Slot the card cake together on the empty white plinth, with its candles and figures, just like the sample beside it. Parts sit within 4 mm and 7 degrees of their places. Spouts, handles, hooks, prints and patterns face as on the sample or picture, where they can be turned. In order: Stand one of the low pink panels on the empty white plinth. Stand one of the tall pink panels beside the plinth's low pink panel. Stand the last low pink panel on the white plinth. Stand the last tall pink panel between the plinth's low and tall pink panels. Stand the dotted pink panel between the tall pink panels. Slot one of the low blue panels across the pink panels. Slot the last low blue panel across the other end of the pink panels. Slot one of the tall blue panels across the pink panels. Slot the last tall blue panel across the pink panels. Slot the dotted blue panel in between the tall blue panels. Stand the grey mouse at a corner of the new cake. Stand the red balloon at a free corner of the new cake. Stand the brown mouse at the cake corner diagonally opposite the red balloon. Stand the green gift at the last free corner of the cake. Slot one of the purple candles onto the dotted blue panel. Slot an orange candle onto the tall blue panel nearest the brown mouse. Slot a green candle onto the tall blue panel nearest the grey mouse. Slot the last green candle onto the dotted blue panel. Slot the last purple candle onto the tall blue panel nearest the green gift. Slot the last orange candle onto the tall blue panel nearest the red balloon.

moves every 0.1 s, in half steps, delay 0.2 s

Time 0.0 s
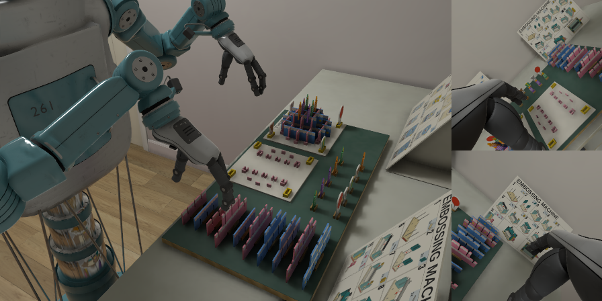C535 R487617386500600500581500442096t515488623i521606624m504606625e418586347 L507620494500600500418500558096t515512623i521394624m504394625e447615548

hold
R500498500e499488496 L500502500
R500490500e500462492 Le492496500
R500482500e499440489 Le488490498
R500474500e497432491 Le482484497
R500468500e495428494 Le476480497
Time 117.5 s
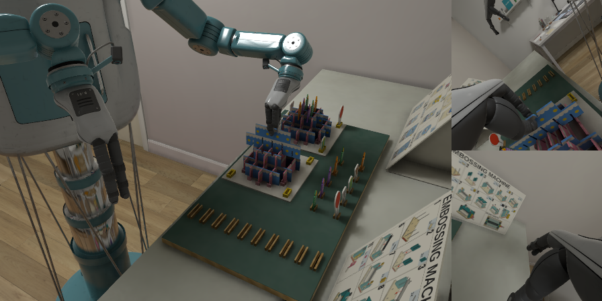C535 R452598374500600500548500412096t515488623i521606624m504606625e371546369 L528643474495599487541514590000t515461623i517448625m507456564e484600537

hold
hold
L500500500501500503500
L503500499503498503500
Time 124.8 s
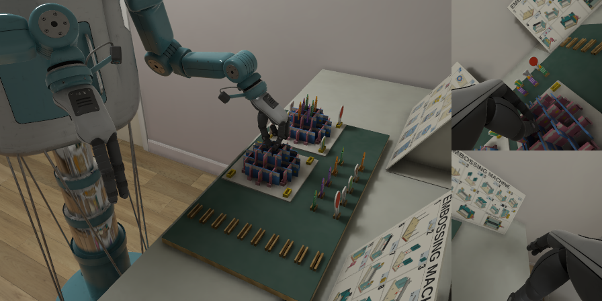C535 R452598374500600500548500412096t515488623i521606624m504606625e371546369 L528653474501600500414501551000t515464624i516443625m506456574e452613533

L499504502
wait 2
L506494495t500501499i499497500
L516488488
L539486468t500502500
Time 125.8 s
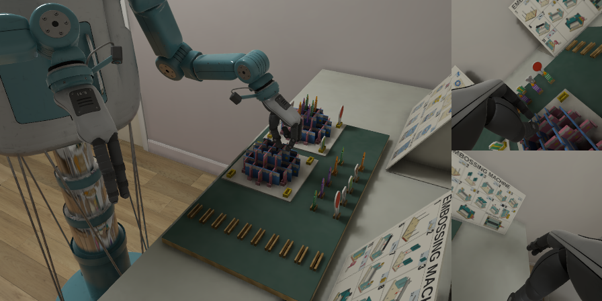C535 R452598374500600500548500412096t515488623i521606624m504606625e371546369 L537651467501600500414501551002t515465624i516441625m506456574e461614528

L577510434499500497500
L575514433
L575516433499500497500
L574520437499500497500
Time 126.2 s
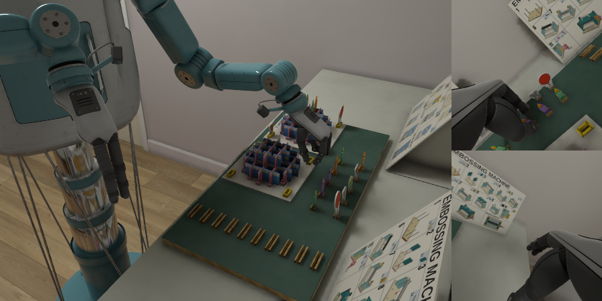C535 R452598374500600500548500412096t515488623i521606624m504606625e371546369 L553653453501600500414501551001t515465624i516442625m506456574e476615515

L566522443
L548520460499500497500
L529518475
L512512489
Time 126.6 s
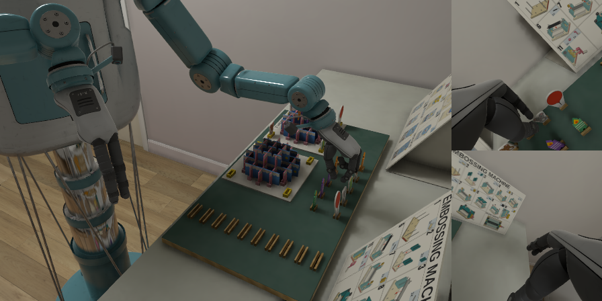C535 R452598374500600500548500412096t515488623i521606624m504606625e371546369 L567657440502600499414502551001t515465624i516442625m506456574e488611500

hold
hold
hold
L498510499
L498518499500498500500
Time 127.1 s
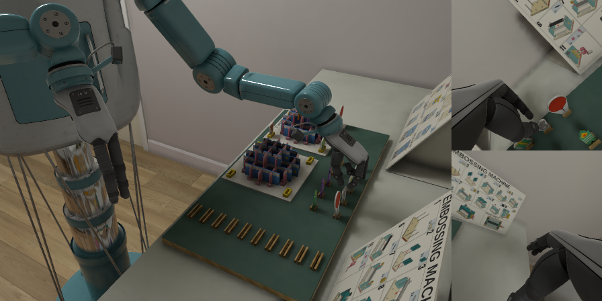C535 R452598374500600500548500412096t515488623i521606624m504606625e371546369 L570659438503600499414503551001t515465624i516442625m506456574e490609495

L498528499
L500532500
L500532500
L500522500
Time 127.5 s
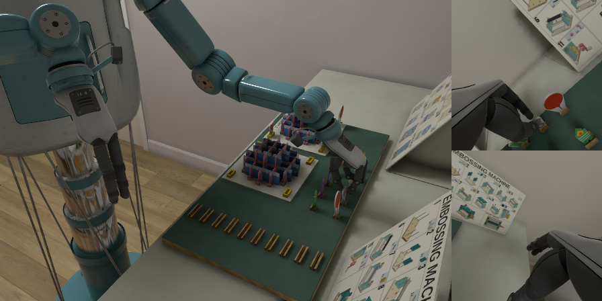C535 R452598374500600500548500412096t515488623i521606624m504606625e371546369 L569663438503600499414503551001t515465624i516442625m506456574e490609495

L500512500
hold
hold
hold
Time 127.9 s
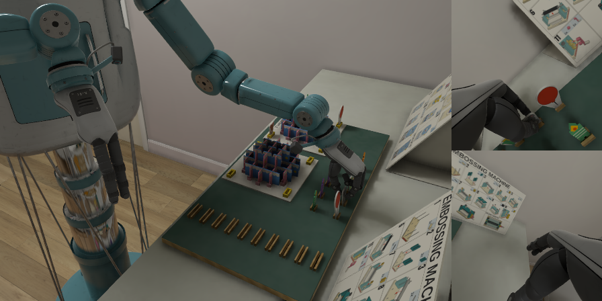C535 R452598374500600500548500412096t515488623i521606624m504606625e371546369 L569667438503600499414503551001t515465624i516442625m506456574e490609494

L500500500500498500500t500495500i500505500
hold
L503500499499500502500t500495500i501506500
L504500499501502503500t500495500
L504500499503500503500t500498499
L503500499503500503500t501495498i501506498m501500499
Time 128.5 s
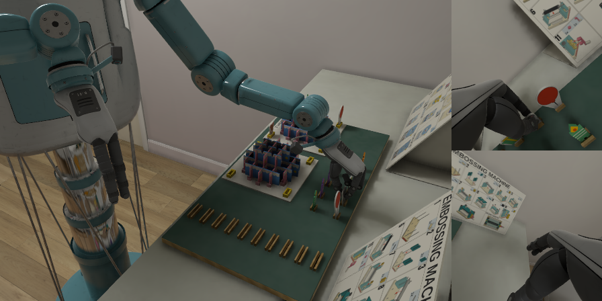C535 R452598374500600500548500412096t515488623i521606624m504606625e371546369 L569667438502600499414503550000t515462625i516445626m506456574e490609493

L503500499501500503500t501491496i502510496m501500497
L503498499i502510496
L500494500t501489496i502510496m500500497
L500488500t501490497i501510496m500500497
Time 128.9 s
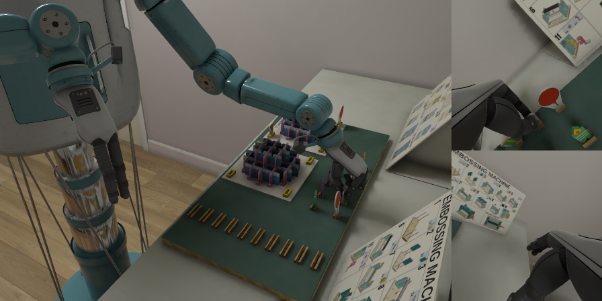C535 R452598374500600500548500412096t515488623i521606624m504606625e371546369 L570667438500600500414500550000t515461624i517447626m506456573e491608492

L497474501m500500497
L496458505m500500497
L483436520
L470424537498498499500m500500497
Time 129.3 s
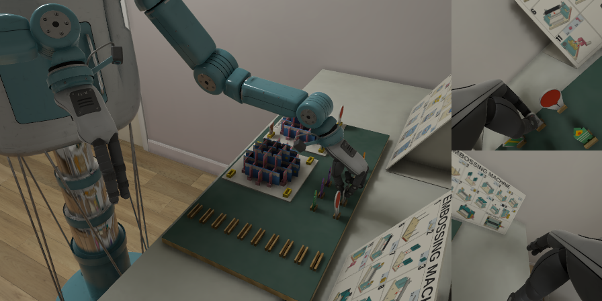C535 R452598374500600500548500412096t515488623i521606624m504606625e371546369 L570665438500600500414500550000t515460624i517447626m507456569e491608493

L454426559
L441438574499498497500m500500497
L434454584499498497500
L429468587498496499500
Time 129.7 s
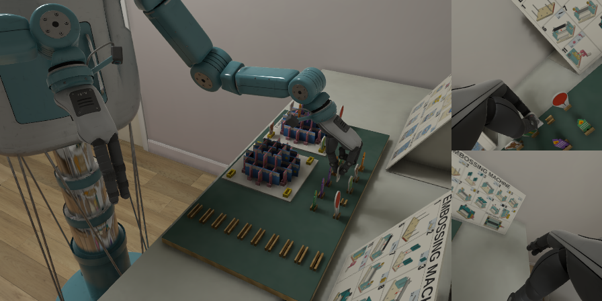C535 R452598374500600500548500412096t515488623i521606624m504606625e371546369 L565651445501600499413502550000t515460624i516447625m507456566e487611503

L428478591498496499500m500499498e424510577
L427484592
L427492592499498497500
L425500592499496497500
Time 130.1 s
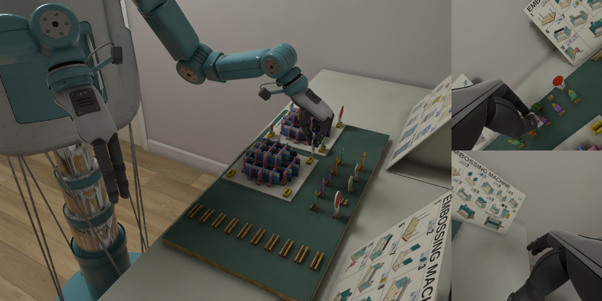C535 R452598374500600500548500412096t515488623i521606624m504606625e371546369 L551643462504600498412504548000t515460624i516447625m507456564e474613520

L425508594499496497500
L427514592499496497500e400462573
L430526589e410438587
L435540582499498497500e419428579
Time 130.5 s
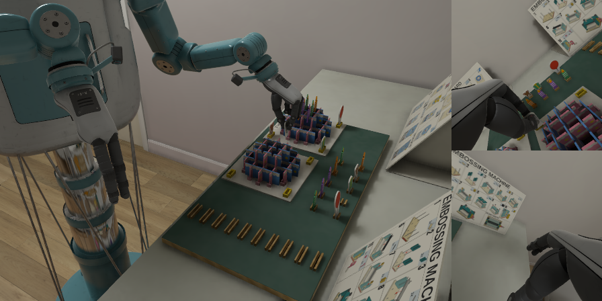C535 R452598374500600500548500412096t515488623i521606624m504606625e371546369 L536642482506600497411507546000t515460624i516447625m507455563e454611535

L447562569499498497500
L461580551
L477572528
L490552512
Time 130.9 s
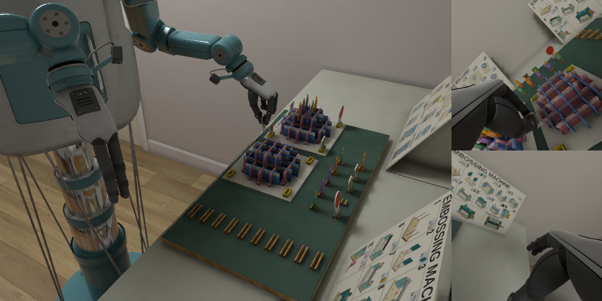C535 R452598374500600500548500412096t515488623i521606624m504606625e371546369 L523650499508600496411509544000t515460624i516447625m507455563e437599550

L497528501
L501510498500498500500
L501500498
hold
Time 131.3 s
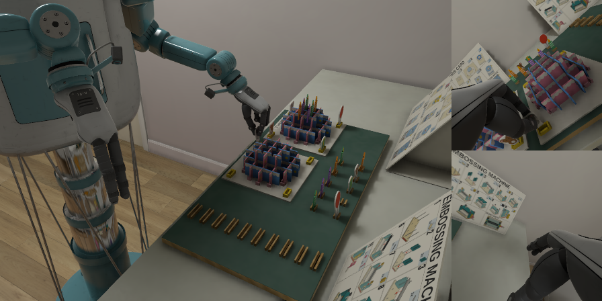C535 R452598374500600500548500412096t515488623i521606624m504606625e371546369 L520661502508600496411509544000t515460624i516447625m507455563e433599549

hold
L502502501501502503500
L502508501506502508500
L502512501507502511500
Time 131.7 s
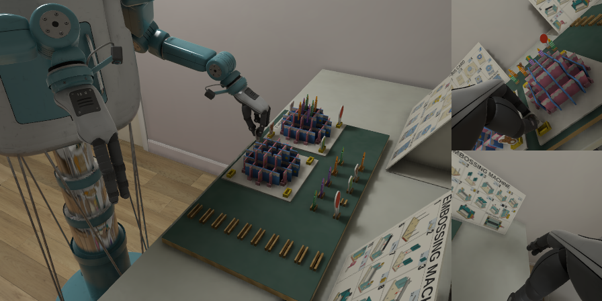C535 R452598374500600500548500412096t515488623i521606624m504606625e371546369 L520662502508600496410509543000t515460624i516447625m507455563e433600548

L503510499
L502510501501500503500
L500510500
L500510500
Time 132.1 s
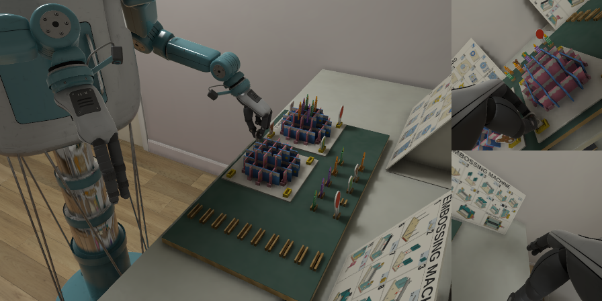C535 R452598374500600500548500412096t515488623i521606624m504606625e371546369 L520664502503600499411503545000t515460624i516447625m507455563e436600549

L500512500
L500514500
L500514500
hold
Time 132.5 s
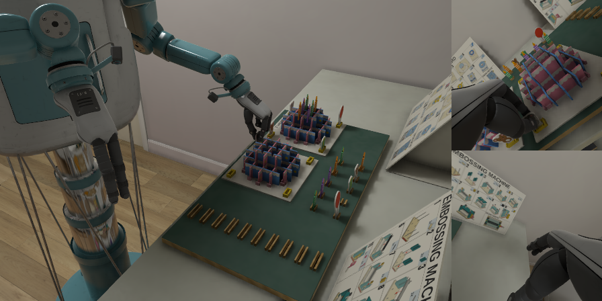C535 R452598374500600500548500412096t515488623i521606624m504606625e371546369 L520665502503600499411503545000t515460624i516447625m507455563e436601548

L497504501
L497502501
hold
hold
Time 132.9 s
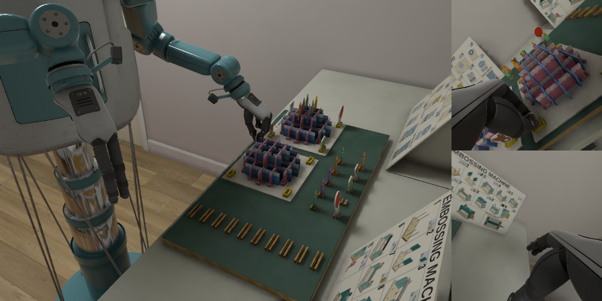C535 R452598374500600500548500412096t515488623i521606624m504606625e371546369 L520666502503600499411503545000t515460624i516447625m507455563e437601548

Lt501495498i501505498
Lt500499500i500501500
Lt500501500i500499500
Lt500502500i500499500
Lt500502500i500498500
Lt500503500i499497500
Lt500503500
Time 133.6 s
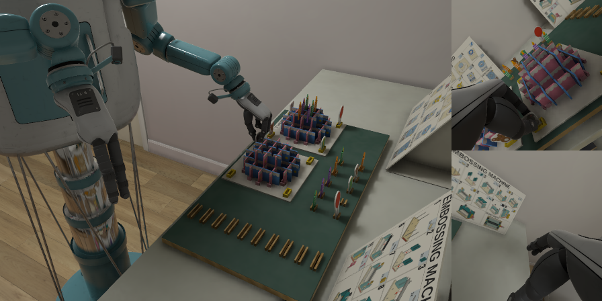C535 R452598374500600500548500412096t515488623i521606624m504606625e371546369 L520666502503600499410503544000t515462624i516445626m507455563e436601548

Lt500501500i499497500m500500501
Lt501501500i500498500m500501505
Lm500501504
L500492500m500501507
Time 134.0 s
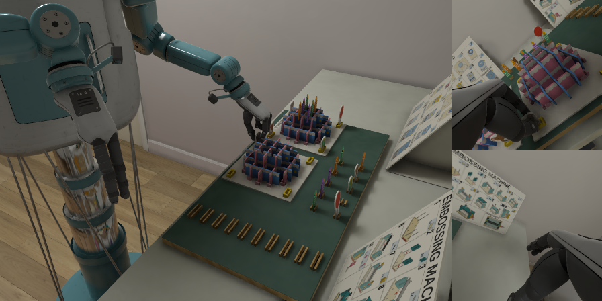C535 R452598374500600500548500412096t515488623i521606624m504606625e371546369 L520666502503600499410503544000t515464624i516443626m507455563e436601548

L500476500m500500504
L503458497m500499504
L507440492m500500502
L517436472m500500502
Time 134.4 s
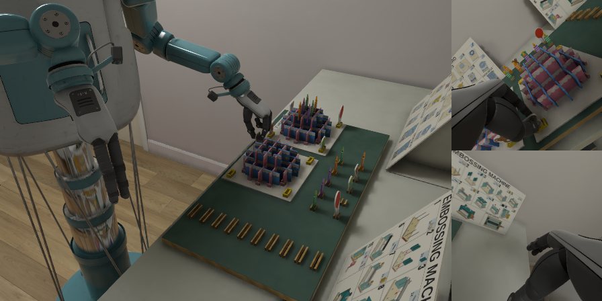C535 R452598374500600500548500412096t515488623i521606624m504606625e371546369 L520663502503600499410503544001t515465624i516442626m507456570e436601548

L533450441500502500500m499500502e557516493
L547468416m499500502
L555482404500504500500m500500502
L556490402
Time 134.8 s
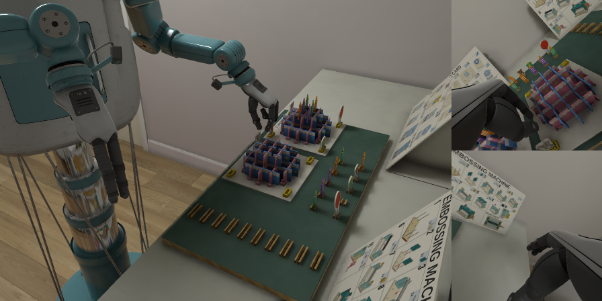C535 R452598374500600500548500412096t515488623i521606624m504606625e371546369 L525652494503600499411503545001t515465624i516442626m506456573e442601549

L556494402500504500500
L556496402
L556498400500504500500
L556500400
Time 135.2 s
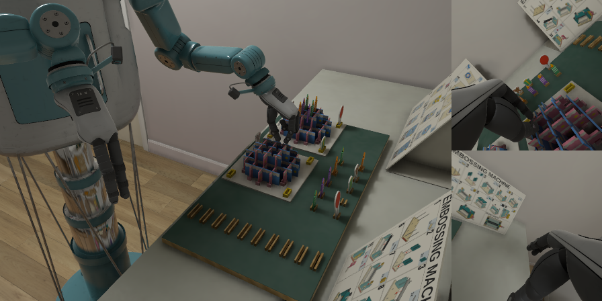C535 R452598374500600500548500412096t515488623i521606624m504606625e371546369 L536650474503600499412503547001t515465624i516442626m506456574e459610537

L556502402498504499500
L556502402
L556502402
L553504403500502500500
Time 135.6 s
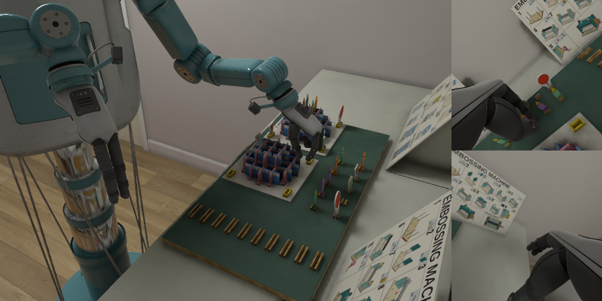C535 R452598374500600500548500412096t515488623i521606624m504606625e371546369 L548650453502600499413502549001t515465624i516442626m506456574e475613521

L553506405499504497500
L545506418499504497500
L531508441
L517508466
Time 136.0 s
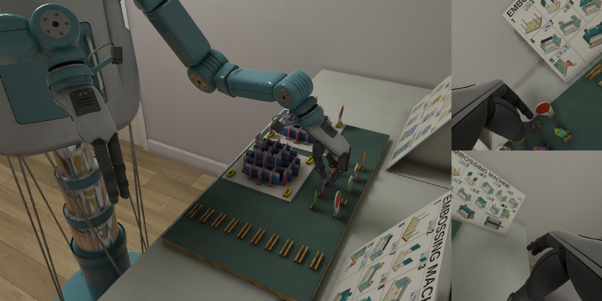C535 R452598374500600500548500412096t515488623i521606624m504606625e371546369 L557651436502600499414502550001t515465624i516442626m506456574e486612502

hold
L503500497
hold
hold
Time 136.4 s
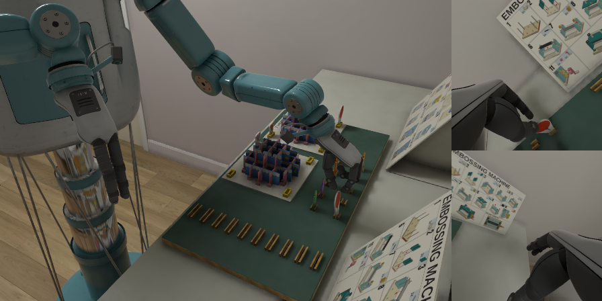C535 R452598374500600500548500412096t515488623i521606624m504606625e371546369 L562652427503600499414503551001t515465624i516442626m506456574e490609493

L499508502
L497518501
L497528501
L500534500
L500530500
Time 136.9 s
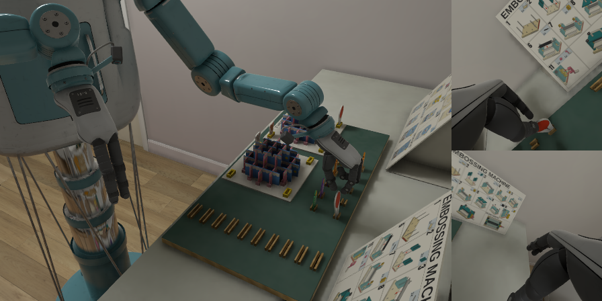C535 R452598374500600500548500412096t515488623i521606624m504606625e371546369 L562654427503600498414503551001t515465624i516442626m506456574e490610493

L500522500
L500512500
hold
hold
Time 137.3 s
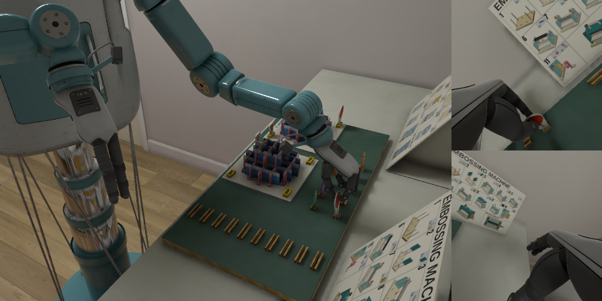C535 R452598374500600500548500412096t515488623i521606624m504606625e371546369 L562660427503600498414503551001t515465624i516442626m506456574e489610492

hold
Lt500496500i501506500
L500500500500498500500
L503500497501498503500t500496500i501506499
L506500495503500505500t500496500i500504499
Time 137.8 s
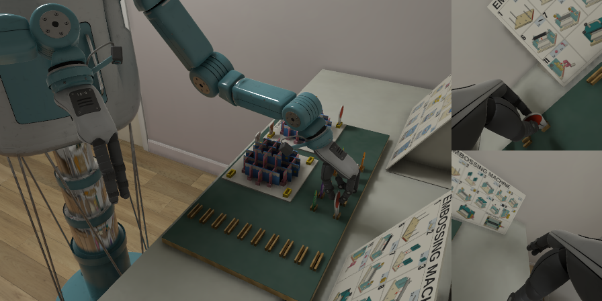C535 R452598374500600500548500412096t515488623i521606624m504606625e371546369 L562660427503600498414503551000t515463624i516444626m506456574e489610492

L508500496t500498499i500504499
L508500496501500503500t500494498i501507498m500500498
L504500499501500503500t501491497i502511496m500500497
L503498499t501491497m500500497
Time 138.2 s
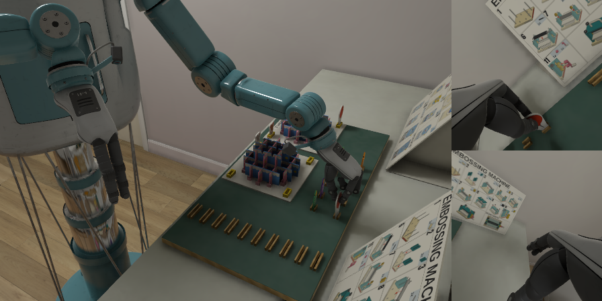C535 R452598374500600500548500412096t515488623i521606624m504606625e371546369 L563660426501600500414501551000t515461624i516447626m506456574e490609490

L500494500t501490496m500500497
L500488500m500500497
L499478502t501490497m500500497
L499466504m500500497
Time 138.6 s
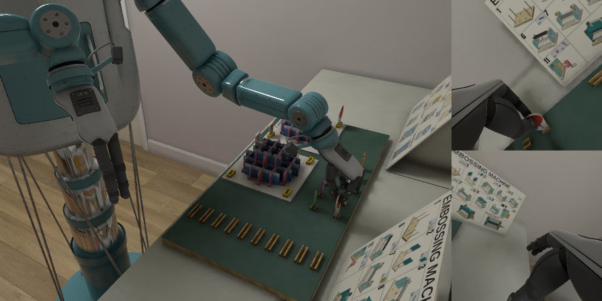C535 R452598374500600500548500412096t515488623i521606624m504606625e371546369 L563660426499600500414499551000t515461624i517448626m507456570e491609489

L498444514
L497428530t501491497m500500497
L493432556499498497500
L488448580499496497500m500500497
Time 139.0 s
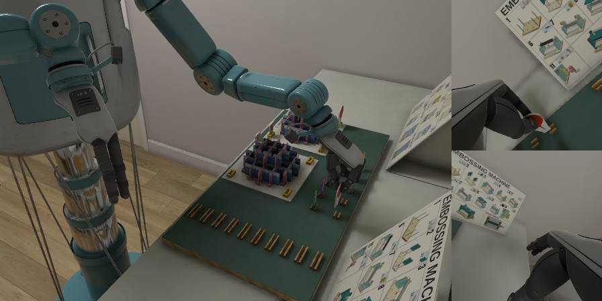C535 R452598374500600500548500412096t515488623i521606624m504606625e371546369 L563651428500600500414500551000t515460624i517448626m507456567e491608492

L485472596499496497500
L487490601499496497500
L487506603499496497500m500499498
L485514602499496497500
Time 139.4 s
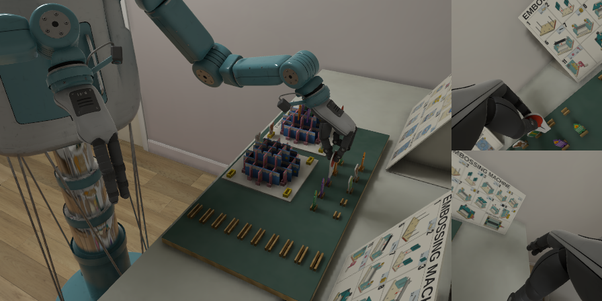C535 R452598374500600500548500412096t515488623i521606624m504606625e371546369 L561642445502600499413503549000t515460624i517448626m507456564e489609505

L485524602499496497500
L486530598499496497500
L486538592499496497500
L488542580499496497500
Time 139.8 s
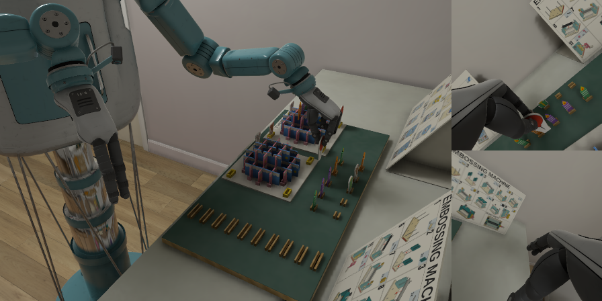C535 R452598374500600500548500412096t515488623i521606624m504606625e371546369 L558645466504600497411505546000t515460624i517448626m507455562e481610522

L493540556
L497532529501498498500
L499518510
hold
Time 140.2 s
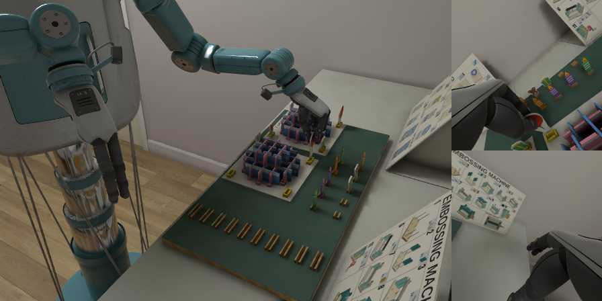C535 R452598374500600500548500412096t515488623i521606624m504606625e371546369 L556653480506600497411507544000t515460624i517448626m507455562e472610532

hold
hold
L501504498499500502500
L503508499
L502510501499502502500
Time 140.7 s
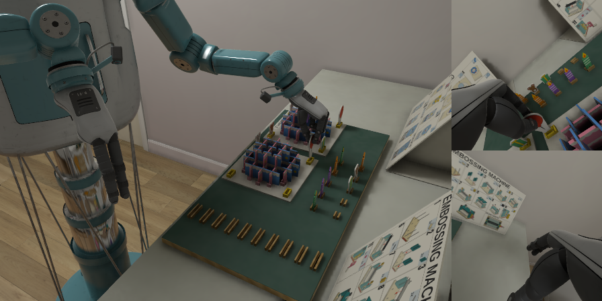C535 R452598374500600500548500412096t515488623i521606624m504606625e371546369 L556654481506600497410507544000t515460624i517448626m507455562e470610532

L502510501
L500510500
L500510500
L500512500
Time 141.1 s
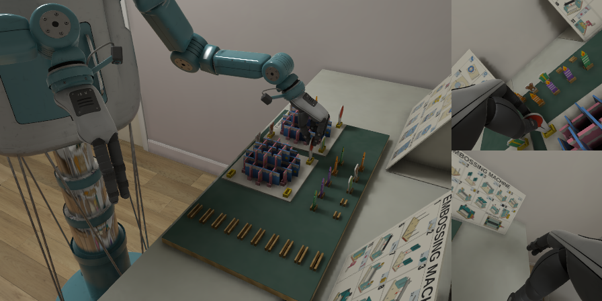C535 R452598374500600500548500412096t515488623i521606624m504606625e371546369 L556656481505600496411506545000t515460624i517448626m507455562e471610532

L500512500
L498512499
L498514499
hold
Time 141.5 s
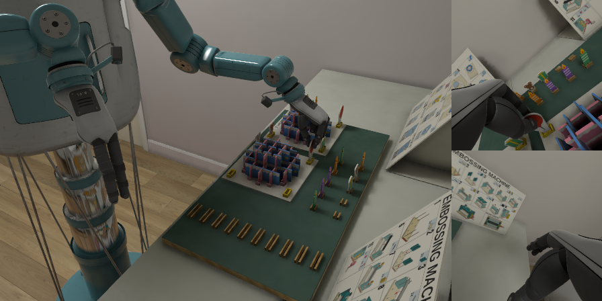C535 R452598374500600500548500412096t515488623i521606624m504606625e371546369 L556658481505600496411506545000t515460624i517448626m507455562e471610531

L499504502
L499500502
hold
hold
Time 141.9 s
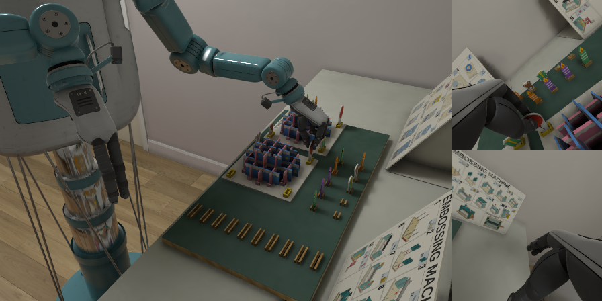C535 R452598374500600500548500412096t515488623i521606624m504606625e371546369 L556659481505600496411507545000t515460624i517447626m507455562e471610531

Lt501492497i501508497
Lt501497499i501504499
Lt500501500i500499500
Lt500501500i500499500
Lt500502500i500498500
Lt500502500i500498500
Lt500503500i499497500
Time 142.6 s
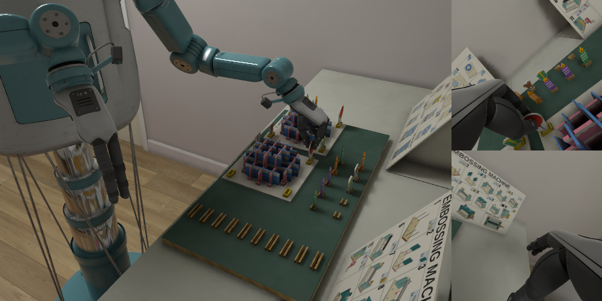C535 R452598374500600500548500412096t515488623i521606624m504606625e371546369 L556659481505600496411506545000t515462624i517446626m507455562e471610531

Lt500502500
Lt500501500i499497500m500501505
Lm500501504
Lm500501508
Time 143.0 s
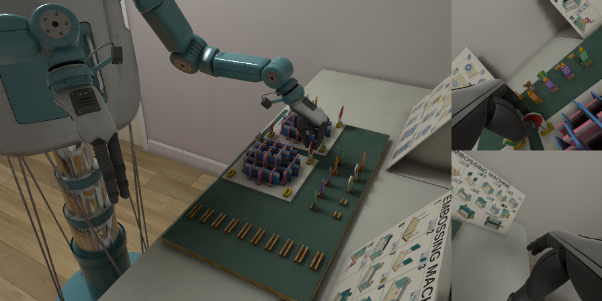C535 R452598374500600500548500412096t515488623i521606624m504606625e371546369 L556659481505600497411506545000t515464624i516443626m507455562e471610531

L500488500m500500505
L500474500
L503456497m500500502
L508446494m500500502
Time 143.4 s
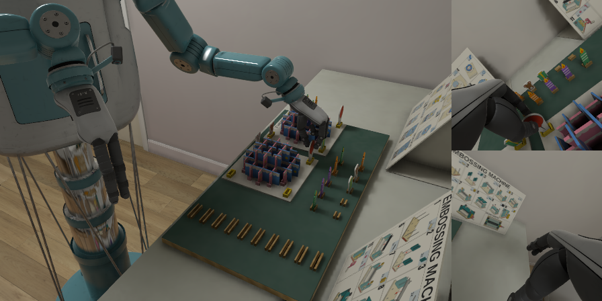C535 R452598374500600500548500412096t515488623i521606624m504606625e371546369 L556658481505600496411506545001t515465624i516441626m507456570e471610531

L529458480500502500500
L554486460501504503500m500500502
L575512448501506503500
L583526442501506503500m500500502
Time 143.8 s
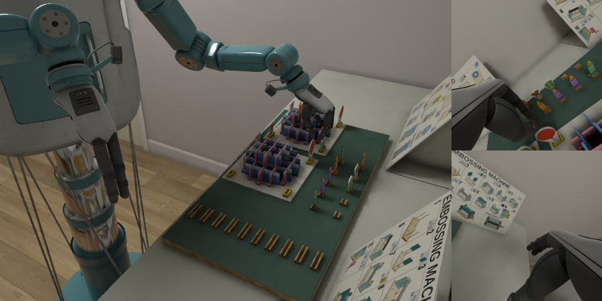C535 R452598374500600500548500412096t515488623i521606624m504606625e371546369 L560649478505600496411506545001t515465624i516441626m507456572e475608532

L581534443502506501500
L576536446502506501500
L557532457502506501500
L538524472
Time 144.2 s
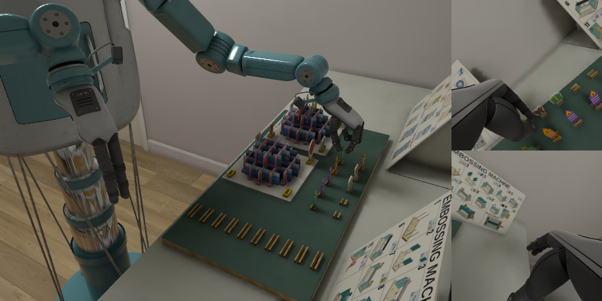C535 R452598374500600500548500412096t515488623i521606624m504606625e371546369 L576655466503600498413504549001t515465624i516441626m507456574e491605519

L519516487
L506506495
hold
hold
